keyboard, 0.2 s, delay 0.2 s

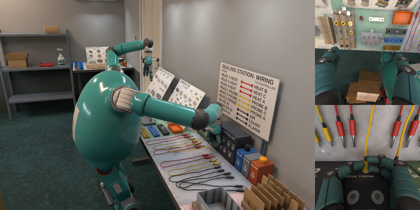R 337 693 1228, 5 100 1, -35 1 94, 3, tips 0 -14 130, 12 6 131, -12 7 131. L -61 396 1691, 0 100 0, 31 0 -95, 126, tips 0 75 145, 12 -74 147, -12 -74 147. Base. Camera 733, 0 34 94, 100 -1 0

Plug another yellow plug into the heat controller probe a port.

R> x3
